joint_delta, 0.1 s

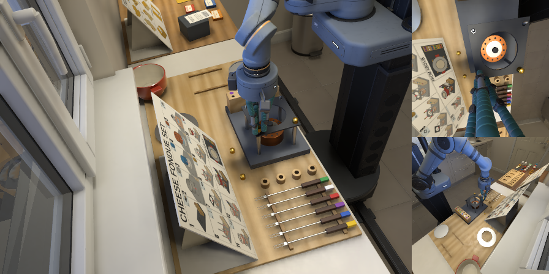R joints 11 -62 39 91 -15 58 90, 474 284 951, 0 0 -100, -82 -57 0, 14. Torso joints 793. Base. Camera 694 929 1662, -7 -68 -73, -96 24 -13

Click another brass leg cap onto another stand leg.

R504496509504505482506486
